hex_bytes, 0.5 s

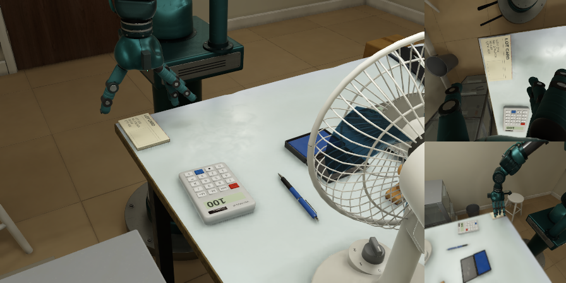R -149 445 796, -4 100 -2, 92 5 38, 126, tips 0 -75 145, 35 103 129, 12 72 147, -12 72 147, -35 103 129. Camera 543, 0 57 82, 100 0 0

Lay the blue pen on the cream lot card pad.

41AAD57C872C81280742E8008A87FC80080080080071D7F880071D7F8800800800
